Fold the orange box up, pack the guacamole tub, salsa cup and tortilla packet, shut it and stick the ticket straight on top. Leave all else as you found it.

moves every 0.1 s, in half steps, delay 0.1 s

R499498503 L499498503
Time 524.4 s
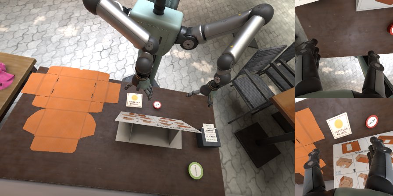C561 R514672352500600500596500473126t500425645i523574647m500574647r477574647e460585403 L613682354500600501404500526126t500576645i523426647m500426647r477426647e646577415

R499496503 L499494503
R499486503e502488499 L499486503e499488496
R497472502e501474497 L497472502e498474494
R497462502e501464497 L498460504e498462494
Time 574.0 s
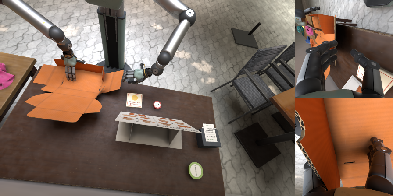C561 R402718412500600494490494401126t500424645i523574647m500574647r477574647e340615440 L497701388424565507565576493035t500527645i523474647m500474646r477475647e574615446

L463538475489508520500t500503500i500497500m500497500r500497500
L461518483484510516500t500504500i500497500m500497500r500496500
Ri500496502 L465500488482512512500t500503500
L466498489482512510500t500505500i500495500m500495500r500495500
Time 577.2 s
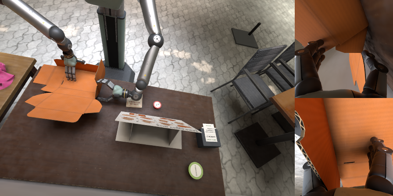C561 R402718412499600494490494401126t500425644i523574646m500574646r477574647e340615440 L454701365401506509500579439101t500560645i523441646m500441647r477439646e535644429

Rr500496501 L470502499508498497500t500503500i500498500m500498500r500501500
L468502510506502505500t500505500i500495500m500495500r500496500
Ri500496502m500496502 L472500519500504507500t500502499i500498500m500498499r500498500
Rt500500501 L481494525491500504500t500504500i500495501m500495500r500495500
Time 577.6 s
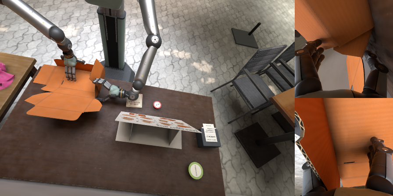C561 R402718412500600494490494401126t500424644i523574646m500574646r477574646e340615440 L448701367401504510497581442111t500566645i523434646m500437647r477437647e531646429

L494488526484496501500t500501500i500500501m500498500r500498500
Ri500495503 L498486528481496501500t500501500i500501501
Rm500495503 L498488528480496499500t500497501i500506501m500503500r500503500
L498488528480496499500t500493502i500503501m500502501r500502501
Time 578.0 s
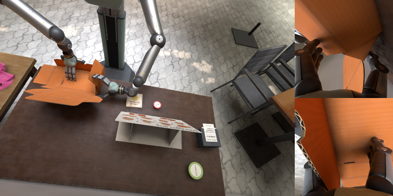C561 R402718412500600494490494401126t500424645i523575647m500574646r477574646e340615440 L448699372400504507498573432115t500568644i523433646m500436647r477435647e541645433

Rr500495502 L497490524484494499500t500484503i500507502m500506502r500506502
L496494522487494495500t500474503i500511503m500510502r500511502
Rr500495503 L495498521488494494500t500470501i500514503m500513502r500514502
Rt500501500 L495500521490494492500
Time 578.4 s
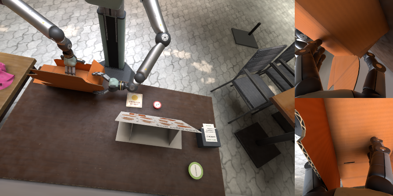C561 R402718412500600493490493401126t500424645i523574647m500574647r477574646e340615440 L447697376400507503503566425086t500549647i523441648m500445649r477446649e549644437

L494504519486494487500t500483498i500511501m500508500r500507500
Ri500495501 L493508517478492479500t500488498i500509500m500506499r500506499
Rm500495501 L487510514477494467500t500488497i500510499m500506499r500506499e530456494
Ri500495501m500495501 L486512512481498455500t500487497i500511499m500507499r500507499
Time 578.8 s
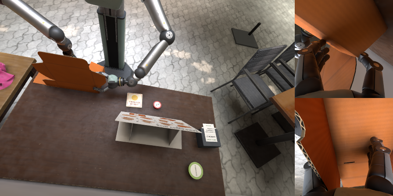C561 R402718412500600493490493401126t500425645i523574647m500574647r477574647e340615440 L446698378403522496516554417067t500539646i523447649m500454648r477454648e555638437

L488516511482498456500t500490497i500512499m500506499r500506499
Rr500495501 L492518510481494469500t500491497i500514498m500508498r500508498
L497518509489486474500t500494499i500511499m500504499r500504499
Rt500499500 L503514508501478466500t500505501i500502500m500495500r500495500
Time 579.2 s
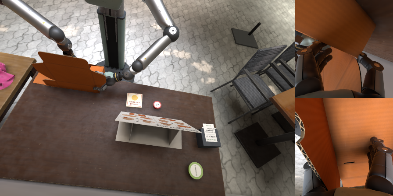C561 R402718412500600493491493401126t500425645i523574646m500574646r477574647e340615440 L444701378412545486532537413056t500535645i523455647m500462647r477463647e557631435

Rr500496502 L507510507508472458500t500506500i500504500m500497500r500497500
Ri500496502 L509508506509468457500t500510500i500499500m500494500r500493500
L507506507513470459500t500504500i500503500m500500499r500499500
L504506512519476465500t500505500i500501500m500497500r500497500
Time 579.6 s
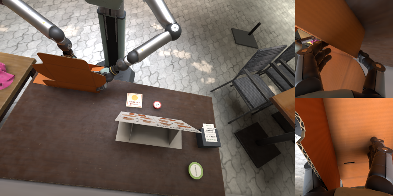C561 R402718412500600494491494401126t500424645i523574646m500574646r477574647e340615440 L446702379433569474559529425071t500545645i523455647m500457647r477457647e556626432

Rt500501500r500495502 L500506517523482467500t500504499i500501500m500497500r500497500
L496508519526484467500t500507499i500495500m500493500r500494500
L497506517526484470500t500504499i500497500m500496500r500496500
L499506516526482470500t500504500i500494500m500495500r500495500
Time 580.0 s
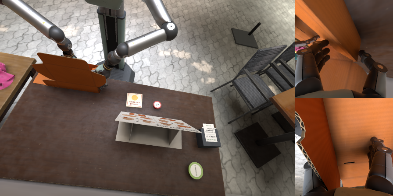C561 R402718412500600494491494401126t500425645i523574646m500574646r477574647e340615440 L446703382453586481575527439081t500551645i523452646m500452647r477452647e546621424

L497504514526482470500t500499500i500499500m500499500r500499500e426472456
L496504515524484471500
Rm500495503 L498504511517488476500
Ri500495503 L499502506508494487500
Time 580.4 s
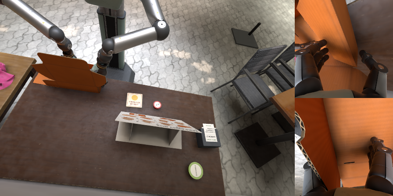C561 R402718412500600494491494401126t500425645i523574646m500574646r477574647e340615440 L447704385473596491586520453082t500551644i523449646m500451647r477451647e532617416

Li500502501
Rm500495502r500495502
Ri500495502 L500502500i500503501
L498504504503496498500t500497501i500504500m500503500r500503500
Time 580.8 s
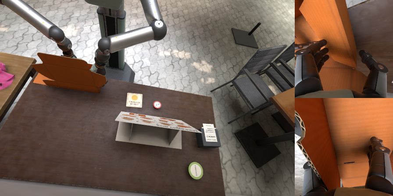C561 R402718412500600493491493401126t500425645i523574647m500574647r477574647e340615440 L447704386475596492587519454082t500550644i523449647m500451647r477451647e531616416

Rt500499500 L498506511507488495500
L496506515508484494500t500496501i500504500m500505500r500504500
Ri500495501 L497504517507482493500t500497500i500499500r500504500
L499504516507480493500i500499500m500505500r500505500
